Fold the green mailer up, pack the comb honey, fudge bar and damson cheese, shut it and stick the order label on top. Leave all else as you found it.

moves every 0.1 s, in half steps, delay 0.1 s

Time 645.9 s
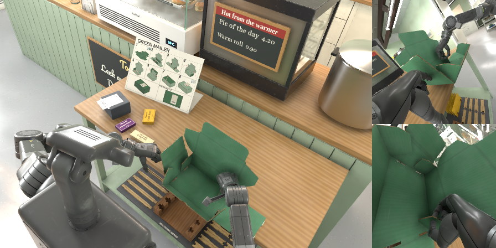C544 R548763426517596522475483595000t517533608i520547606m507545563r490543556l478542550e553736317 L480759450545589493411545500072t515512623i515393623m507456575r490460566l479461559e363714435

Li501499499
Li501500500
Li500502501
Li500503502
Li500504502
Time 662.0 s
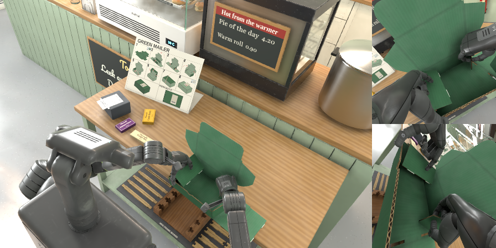C544 R549765425521593529474477594000t516534607i520548607m507546562r490543556l478542550e552739314 L506755438516598488434502425065t517509622i515402626m507456575r490460566l479461559e408740431

Li495508501
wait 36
Li496508501
hold
hold
hold
hold
hold
hold
Lt510494503i497514502
Lt514487503
Lt511486503
Lt505489502
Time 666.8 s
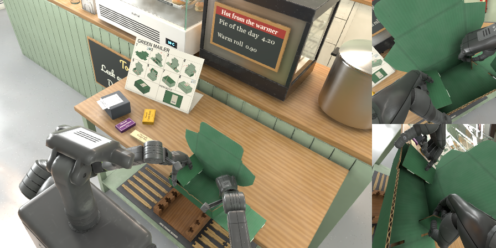C544 R549765426521593529474477594000t516534607i520548607m507546562r490543556l478542550e552739314 L505755439516598488434502425064t524508624i516402626m507456575r490460566l479461559e408740431

Lt503488501i496514502
hold
hold
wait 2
L494514507499496506500
L494512507502496502500
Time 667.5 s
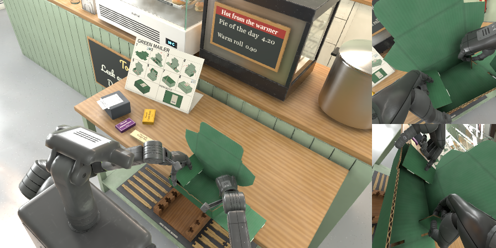C544 R549765425521593529474477594000t516534607i520548607m507546562r490543556l478542550e552739314 L505755438516598488434501425063t524507623i516401626m507456575r490460566l479461559e408740431

L494512507502496498500
L495510505502496498500
hold
hold
Lt501490502i497508501
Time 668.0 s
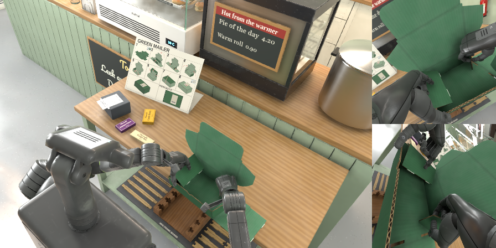C544 R549765426521593529474477594000t516534607i520548607m507546562r490543556l478542550e552739314 L505755438519598492434506425059t525506624i515407627m507456575r490460566l479461559e406740430

hold
Lt501489501
L498512508500496502500t501489501i498506500
L498510508502498498500
L496508507505498497500
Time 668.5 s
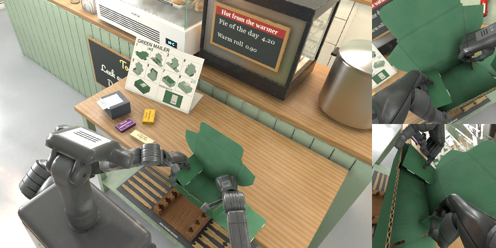C544 R549765426521593529474477594000t516534607i520548607m507546562r490543556l478542550e552739314 L505755438520598492435507425058t525506624i514409627m507456575r490460566l479461559e406740430

L497508505507498497500
L499508506504498499500
L499508506502498500500t499492501i499502500
Lt498496501i499500500
Lt497495500i498498499
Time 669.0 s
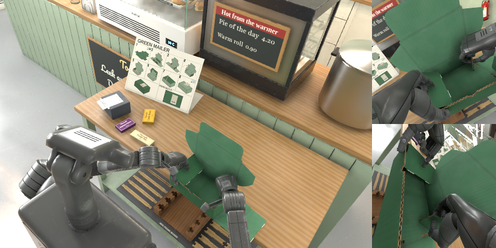C544 R548765426521593529474477594000t516534607i520548607m507546562r490543556l478542550e552739314 L505755439523597496435512425047t526498625i514417628m507456575r490460566l479461559e404741429

Lt497494500i498496499
Lt498494500
L501508506497502505500t499495500i498495499
L501510506494504511500
L500510508493506513500
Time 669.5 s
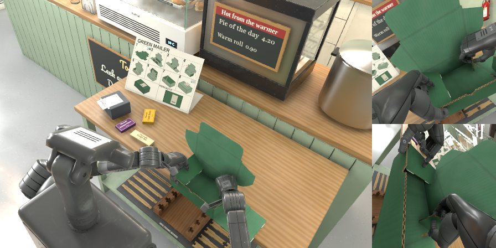C544 R548765426521593529474477594000t516534607i520548607m507546562r490543556l478542550e552739314 L505755439522597496435512425044t524495625i513416628m507456575r490460566l479461559e405741429

L500510508493506515500
L500510508493506515500
L501512506493506515500
L501512506493506513500
L501510506493506513500
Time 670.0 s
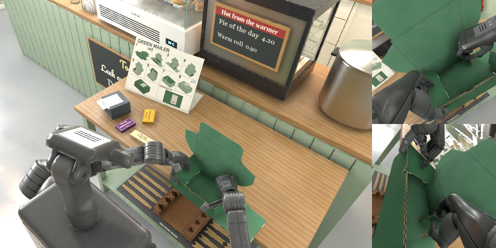C544 R548765426521593529474477594000t516534607i520548607m507546562r490543556l478542550e552739314 L505756439512599490431501428044t524494625i513414628m507456575r490460566l479461559e409739432

hold
hold
L499506504497500504500
hold
hold
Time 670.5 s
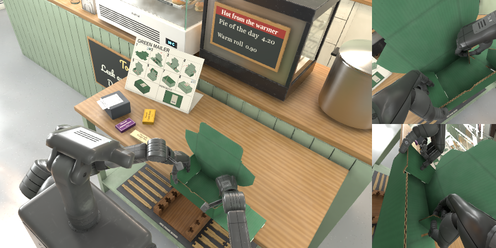C544 R548765426521593529474477594000t516534607i520548607m507546562r490543556l478542550e552739314 L505757439507599487429496429044t524494625i513414628m507456575r490460566l479461559e411738433

L491504504496514507500t500499500i500499500
L485502505493528513500t501500500i500499500
L482498507493536515500t500501500
L486498509495538515500t500502500i499500500
L487498512497540514500t499503500i499499500
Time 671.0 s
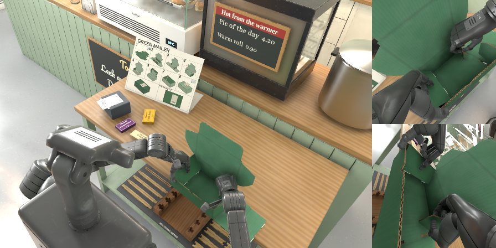C544 R548765426521594529474477594000t516534607i520548607m507546562r490543556l478542550e552739314 L503757439499599484420489441046t525495624i513411628m507456575r490460566l479461559e410735436

L491498513498540512500t499503500
R496518499 L491498514500540512500t496513500i500493499
R496514501495498503500 L491498514500540512500t493518497i501487497
R496508501495498505500 L491498514500540512500t493513497i502484496
R495502503495500505500 L493496513500540510500t495504499i502484495
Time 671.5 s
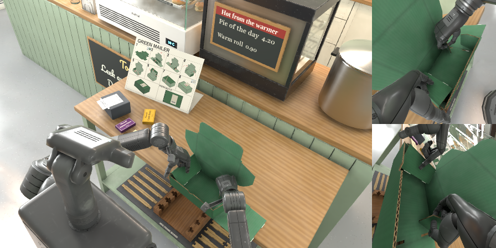C544 R548765426521594527474478594000t516534607i520548607m507546562r490543556l478542550e552739314 L500756442483598486406480472063t521509624i514405627m507456575r490460566l479461559e412729440

R498498502497500505500 L496496511500540508500t497499500i501489496
R498494502 L498496510503540507500i501493497
R500494500500500502500 L500498508503538505500i500497499
R498496500 L502496509505540505500i499500500
L502496509505540505500i500502501
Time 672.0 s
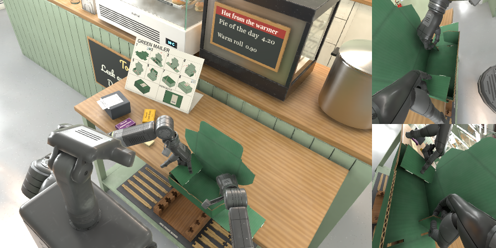C544 R548764426518595524474480595000t516534607i520548607m507546562r490543556l478542550e553738316 L499755445474596496404474505075t515513623i516388621m507456575r490460566l479461559e415724443

L502496509505538503500i500504501
L502496509504538503500i500504502
L502496509504540503500i500504502
L502496509505540503500i500505502
L500498508505540503500i500505502
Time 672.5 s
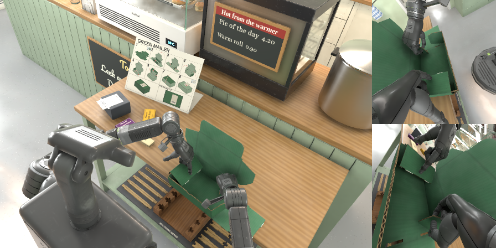C544 R548764426518595524474481595000t516534607i520548607m507546562r490543556l478542550e553738316 L500754448471595509412470537074t515512623i515390622m507456575r490460566l479461559e420720445

L500498510505538503500i500504501
L500498510505536503500i500502501
L501498506504524503500
hold
L498498500
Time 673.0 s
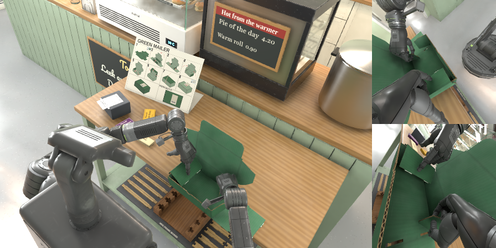C544 R548764426518595524474481595000t516534607i520548607m507546562r490543556l478542550e553738316 L501754451474594522428466560073t515512623i515393623m507456575r490460566l479461559e425717445

Li501503501
hold
R498502500 L496500497500492500500i501503501
R498506500502500498500 L495500493498478502500
R498510498 L496500489498466502500
R498514498502500498500 L496500489498462502500i500503501
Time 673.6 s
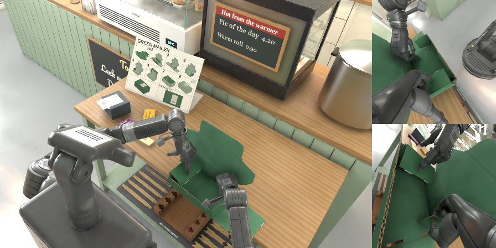C544 R548764426518595525474480595000t516534607i520548607m507546562r490543556l478542550e553738316 L501754451472594520424466556072t515512623i516394624m507456575r490460566l479461559e424717445

R498516498502500498500 L496500489498462502500
R498520498502500498500 L496502489498462502500
R500520498502500498500 L496502489498462502500i500501500
R500522498 L496500489498462502500
R500524498 L498502491498464502500
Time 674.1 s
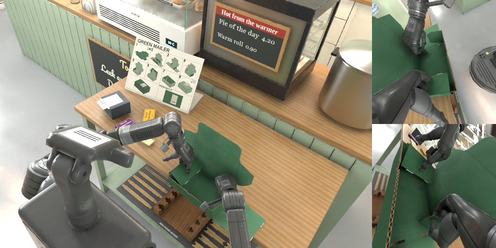C544 R548765426521594528474478594000t516534607i520548607m507546562r490543556l478542550e552739315 L500754447467594507410466529071t515512623i516396624m507456575r490460566l479461559e421720444

L498502491498464502500i499502500e488504500
L498502491498462502500i499503501
L502502492498462500500i499504501
L504502493500462498500i499506501
L506502493500462498500i499506501
